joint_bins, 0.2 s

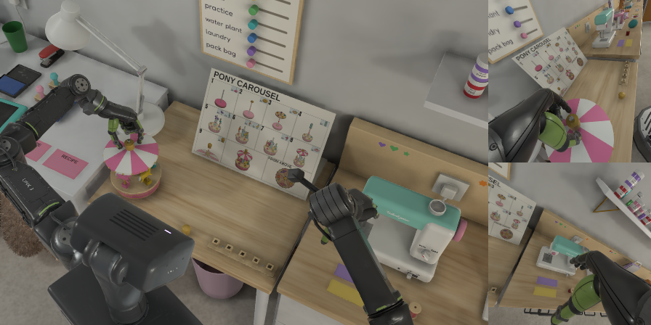R joints 109 38 -75 106 -103 98 -115, 484 -129 360, 0 0 -100, 100 0 0, 96, tips 15 -12 123, 21 106 124, 4 106 125, -13 107 122, -28 104 102. L joints 93 94 -97 74 131 -73 -44, 371 539 153, -14 -33 -93, -92 39 0, 26, tips 16 -18 124, 15 -75 125, 7 -43 71, -10 -41 61, -22 -40 55. Torso joints 356. Base. Camera -112 -392 1329, 45 43 -78, 72 -70 3

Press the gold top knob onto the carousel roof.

128 128 128 128 128 128 128 255 128 128 128 128 128 128 128 128 128 128 128 128 128 128 128 131 129 134 130 124 123 134 67 128 128 128 128 128 128 128 128 129 128 128 129 129 129 130 128 128 128 128
